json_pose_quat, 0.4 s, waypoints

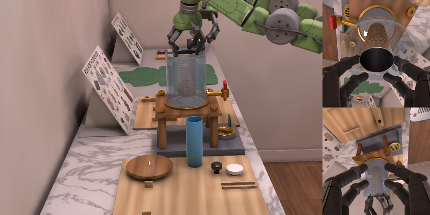R 639 -197 339, 9 57 -81, -99 15 0, 31, tips 19 -24 146, 18 23 146, -18 24 146, -18 -24 147. L 680 21 344, 15 -32 -94, 91 42 0, 58, tips 19 38 147, 18 -36 147, -18 -23 145, -18 22 145. Base. Camera 483 1518 697, 18 -92 -35, -98 -17 -4
{"right": {"position": [0.639, -0.197, 0.339], "rotation": [0.232, -0.620, 0.723, 0.197], "gripper": 0.031, "thumb": [0.019, -0.024, 0.146], "index": [0.018, 0.023, 0.146], "middle": [-0.018, 0.024, 0.146], "ring": [-0.018, -0.024, 0.147]}, "left": {"position": [0.680, 0.021, 0.344], "rotation": [0.148, 0.531, 0.829, -0.095], "gripper": 0.058, "thumb": [0.019, 0.038, 0.147], "index": [0.018, -0.036, 0.147], "middle": [-0.018, -0.023, 0.145], "ring": [-0.018, 0.022, 0.145]}, "base": [0.000, 0.000, 0.000]}

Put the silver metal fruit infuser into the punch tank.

{"right": {"index": [0.018, 0.024, 0.146], "middle": [-0.018, 0.023, 0.146], "ring": [-0.018, -0.023, 0.146]}, "left": {"position": [0.681, 0.022, 0.334], "gripper": 0.044, "thumb": [0.019, 0.034, 0.146], "index": [0.017, -0.031, 0.146], "middle": [-0.018, -0.031, 0.146], "ring": [-0.018, 0.030, 0.146]}}
